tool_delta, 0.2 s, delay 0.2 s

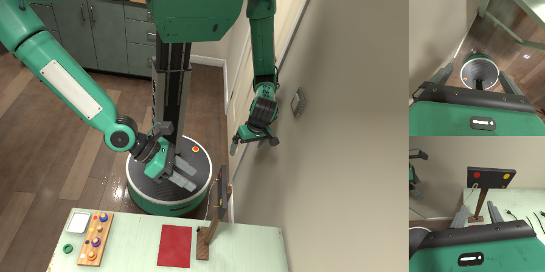R 52 580 381, 84 52 -17, -3 -27 -96, 50. L 276 747 642, 0 100 0, -94 0 -34, 110. Camera 908, 11 73 67, 99 -15 0

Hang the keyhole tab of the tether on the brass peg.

R501500499500501500500 L499502500500500500500
